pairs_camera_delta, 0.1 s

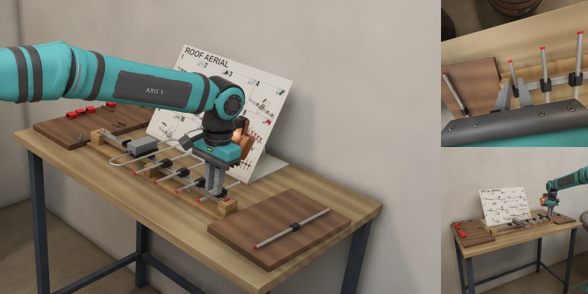R -16 95 1336, -8 90 42, -73 -34 60, 16. Camera 731, 8 -90 -42

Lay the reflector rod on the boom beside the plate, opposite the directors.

position x=+41 y=+2 z=-20 rotation rx=-0.1 ry=+0.4 rz=+0.2
